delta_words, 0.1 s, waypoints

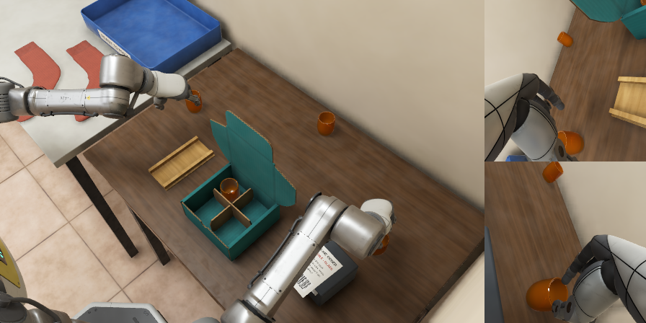R 243 953 448, 34 94 -10, 29 0 96, 15, tips 15 28 133, 16 71 134, 7 47 73, -11 44 64. L -240 906 832, -4 94 34, -99 1 -14, 56, tips 10 -1 134, 16 -101 136, 7 -47 80, -11 -44 71. Base. Camera 1022, -6 82 57, 100 7 0

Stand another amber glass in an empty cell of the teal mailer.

R left 1 down 13 near 1 tipleft 1 close 3t500504500i501500500m500500499r500501500 L right 15 down 11 away 89 ccw 5 open 1t499501500i500500500m500500499r500500499 B500500500
